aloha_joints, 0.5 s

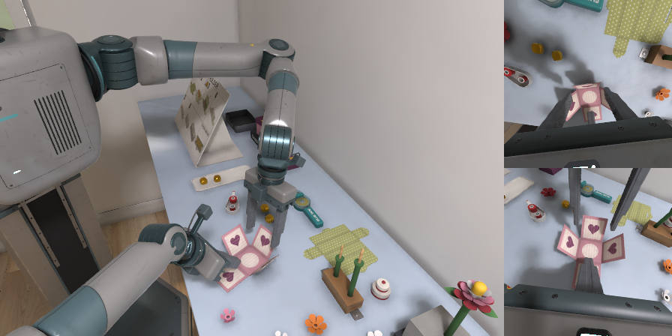R joints 70 14 -102 111 -134 46 -149, 471 178 33, 13 62 -78, 98 -20 0, 0. L joints 83 58 -101 119 -97 70 -40, 494 271 70, -3 -15 -99, 98 -20 0, 78. Torso joints 733. Base. Camera 808 -216 688, -47 67 -58, 82 57 -1
[1.441, 1.009, -1.758, 2.083, -1.685, 1.230, -0.698, 0.61, 1.222, 0.251, -1.784, 1.938, -2.343, 0.810, -2.593, 0.00, 0.733, 0.000, 0.000, 0.000]

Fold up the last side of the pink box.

[1.340, 1.017, -1.759, 2.013, -1.598, 1.027, -0.835, 0.00, 1.443, 0.123, -1.870, 1.884, -1.901, 1.119, -2.656, 0.40, 0.734, 0.000, 0.000, 0.000]
